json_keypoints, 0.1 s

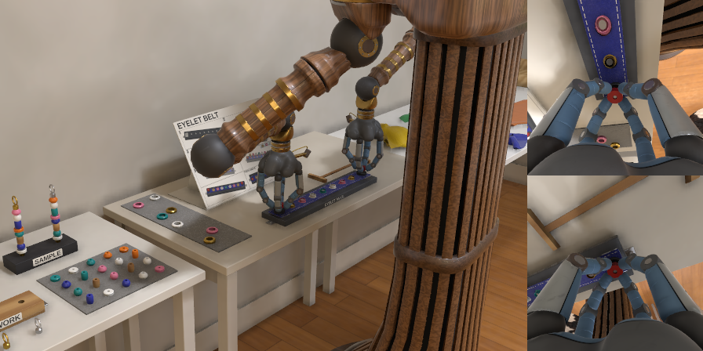R 337 -323 59, -1 1 -100, -97 -24 0, 24, tips 0 -22 178, 22 0 178, 1 21 178, -21 0 178. L 387 119 56, 0 0 -100, -87 -49 0, 24, tips 0 22 178, 22 0 178, 0 -22 178, -22 0 179. Base. Camera -725 1727 942, 55 -75 -38, -81 -59 1
{"right": {"points": [337.5, -323.3, 178.5, 358.1, -317.2, 58.4, 315.6, -327.9, 58.6], "thumb": [0.0, -22.2, 177.7], "index": [22.1, -0.2, 178.2], "middle": [0.7, 21.2, 178.5], "ring": [-21.5, 0.2, 178.4]}, "left": {"points": [386.4, 118.7, 175.7, 367.8, 107.8, 55.7, 406.2, 129.4, 55.8], "thumb": [0.0, 21.7, 178.4], "index": [22.1, -0.1, 178.1], "middle": [-0.2, -22.0, 178.3], "ring": [-21.6, 0.2, 178.7]}, "base": [0.0, 0.0, 0.000]}

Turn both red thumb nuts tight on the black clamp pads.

{"right": {"points": [337.0, -322.7, 177.8, 351.2, -325.9, 57.8, 322.8, -319.3, 57.8], "thumb": [1.0, -11.3, 171.7], "index": [6.2, -0.1, 170.1], "middle": [0.3, 4.7, 169.9], "ring": [-6.2, -1.0, 170.1]}, "left": {"points": [387.5, 119.0, 176.0, 373.0, 118.1, 56.0, 402.0, 119.3, 56.0], "thumb": [0.0, 10.6, 172.7], "index": [7.0, 0.7, 169.9], "middle": [0.5, -5.9, 170.1], "ring": [-4.1, -0.6, 169.6]}, "base": [0.0, 0.0, -0.001]}
